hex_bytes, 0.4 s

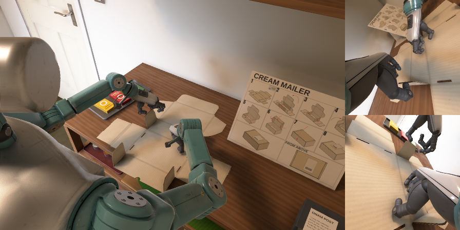R -9 848 740, 0 100 1, -33 0 94, 29, tips 16 16 107, 16 78 107, 6 44 74. L -113 777 863, 10 98 14, -99 11 -2, 27, tips 17 -19 106, 16 -78 107, 6 -44 74. Base. Camera 847, -2 68 74, 100 3 0

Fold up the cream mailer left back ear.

800800800800800800B1480080080080080080080080080091665E8C07B17D1635B277FD81780D8008008008008008008017FE7FD
